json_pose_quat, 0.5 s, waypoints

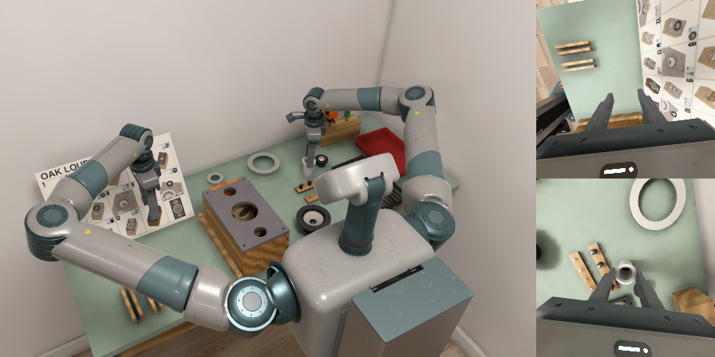R 690 -315 875, -1 0 -100, 89 -46 -1, 48. L 600 304 987, 0 0 -100, 100 5 0, 56. Base. Camera -396 460 1990, 64 -36 -68, -47 -88 2
{"right": {"position": [0.690, -0.315, 0.875], "rotation": [0.003, -0.854, -0.520, 0.003], "gripper": 0.048}, "left": {"position": [0.600, 0.304, 0.987], "rotation": [0.001, 0.689, 0.725, 0.001], "gripper": 0.056}, "base": [0.000, 0.000, 0.000]}

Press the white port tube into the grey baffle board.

{"right": {"position": [0.668, -0.287, 0.960], "rotation": [0.003, -0.854, -0.520, 0.002], "gripper": 0.038}}
